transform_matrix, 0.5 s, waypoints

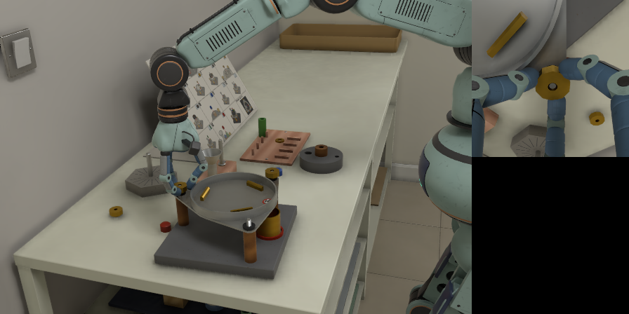R 578 325 118, 0 1 -100, 94 35 0, 24, tips 0 -19 144, 23 4 145, -11 14 144. Base. Camera 87 1248 647, 33 -85 -41, -94 -34 -5
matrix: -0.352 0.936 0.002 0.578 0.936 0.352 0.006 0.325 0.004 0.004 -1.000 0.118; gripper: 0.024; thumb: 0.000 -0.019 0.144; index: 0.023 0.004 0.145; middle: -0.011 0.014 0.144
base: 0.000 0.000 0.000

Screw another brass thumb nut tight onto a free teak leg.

matrix: -0.097 0.995 0.003 0.578 0.995 0.097 0.007 0.328 0.007 0.003 -1.000 0.115; gripper: 0.009; thumb: 0.001 0.004 0.132; index: -0.019 0.002 0.122; middle: 0.007 -0.014 0.125
